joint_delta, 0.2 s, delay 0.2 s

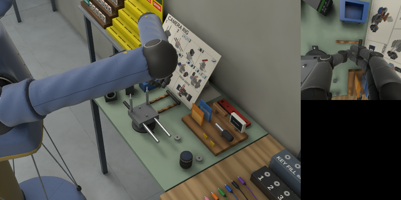R joints 109 10 -110 104 -67 7 163, 714 124 113, 12 5 -99, 93 36 13, 0, tips 0 -7 175, 15 7 177, -15 6 177. Torso joints 628. Base. Camera 406 -1204 1342, 14 70 -70, 98 -20 -1

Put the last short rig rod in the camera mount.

R494506495499515458494500t500494500i500506499m500507500 B500500500
